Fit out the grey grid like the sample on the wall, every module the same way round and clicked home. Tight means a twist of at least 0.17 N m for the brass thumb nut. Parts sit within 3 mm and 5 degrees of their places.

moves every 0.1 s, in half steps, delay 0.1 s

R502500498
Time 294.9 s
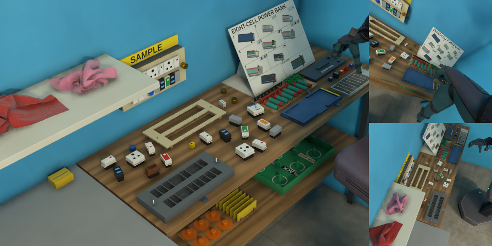C535 R624714634500600500450500587096t515488623i521606624m504606625r487607622l472604602e636610541

hold
Ri501500500r500489501l500498501
Ri502500500m501500500r500458494l502476507
R500498500i502500500m502500500r502437467l506446496
Rm502500500r503451448l507440468
Rl505463455
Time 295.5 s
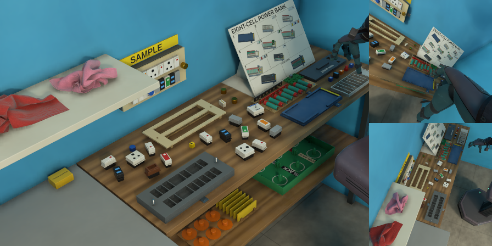C535 R624714634500600500450500587096t515488623i523605624m505606625r488561612l474575609e636610541

Rl501490466
Rl500500486
Rt500501500i500499500m500499500r500501495l500501494
R488510499500488500500t500512501i500485501m500488500
R468528498500470500500
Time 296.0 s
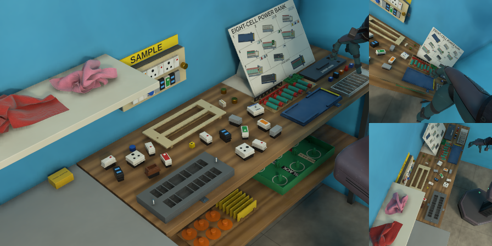C535 R624714634500600500450500586096t515489623i523604625m506605625r490540568l478538561e636610541

R438554497500442500500t500514501i501488500m500488500r500500499
R412578497500416500500t500512500i501490500m500488500
R392594496500398500500t500506500i500495500m500489500
R382602496500390502500t500505500i500495500m500495500
R378604497500386502500t500505500m500499500
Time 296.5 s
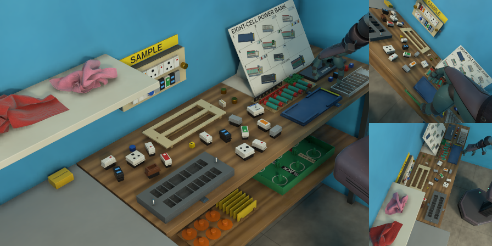C535 R610727633501600500416501555063t515507624i524585625m506586625r490540566l479539560e638614558

R376604495500384502500t501518499i499491500m500494499r500500498l500501498
R376602495500384502500t500506500i500496500m500495500r500500499l500500499
R377602493500386502500t500497500i500502500m501500500r500500501l501500500
R388600494500394502500m500503500r500500501e420618606
R400596493500406502500l500500501
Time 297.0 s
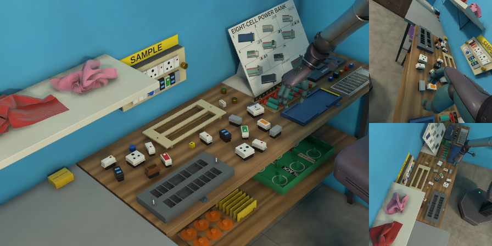C535 R580752633500600500408500462052t515514624i524581625m506582625r490540566l479539559e632634590

R428584496502432500500
R460572496502462500500t500499500
R488548499
R500526498
hold
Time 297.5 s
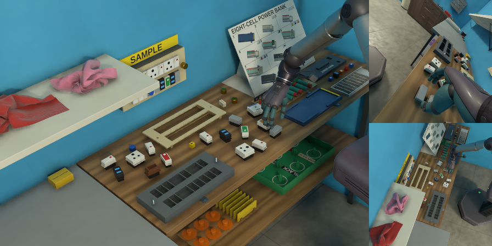C535 R567769632500600500430500429057t515511624i524583625m506583625r490540566l478539560e619654603

hold
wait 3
R502496498
hold
hold
hold
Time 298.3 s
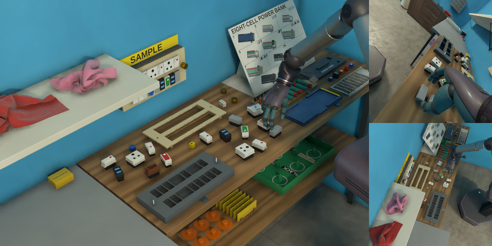C535 R568769632500600500429500429057t515511624i524583625m506583625r490540566l478539560e619654603

R502508498
R502518496498502502500
R502528496
R502532498
R500530498
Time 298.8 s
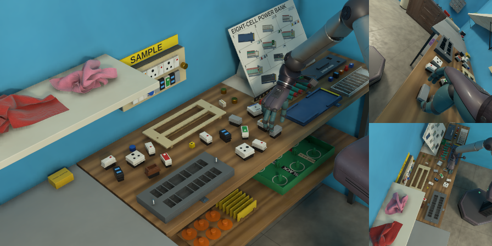C535 R568772632500600499429499430057t515511624i524583625m506583625r490540566l478539560e619656604

R500524498t500501500
R502516498t500505500i500498500m500498500r500500499l501500499
R502508498i500495500m500496500r499500500l501500500
R502504498t500511500i500488500m500488500
Rt500505500i500493500m500492500
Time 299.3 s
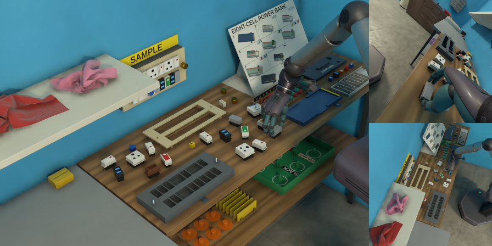C535 R568777632499600499429499430049t515515624i524579625m506580625r490540566l479539559e619660606

R500502498t500505500i500498500m500499500
Rt501510498i499498499m500499499r501500497l500500498
Rt501515497i499495499m500496499
Rm500495499r500500497l501500497
R502500498t501513498i500491499m500493499r500500497l501501497
